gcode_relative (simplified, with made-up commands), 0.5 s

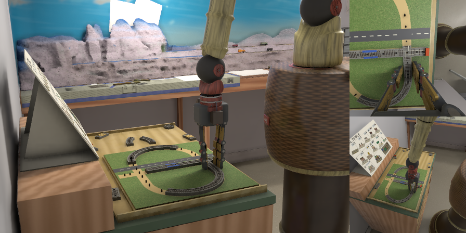R 430 215 43, 0 1 -100, -96 -30 0, 30. Base. Camera 595 1295 468, -5 -97 -25, -100 6 -3

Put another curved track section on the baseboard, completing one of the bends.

G91 G1 X17.9 Y-31.5 Z26.8 A-0.1 B0.0 C1.9 S33.3
